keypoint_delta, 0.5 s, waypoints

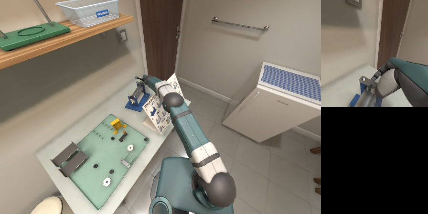R -183 653 768, -59 79 19, 24 -5 97, 5, tips 16 32 124, 15 60 125, 6 45 63. Base. Camera 803, 0 80 60, 100 0 0

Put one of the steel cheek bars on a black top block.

R499500500501501495503499505t500496500i500505500m500500500
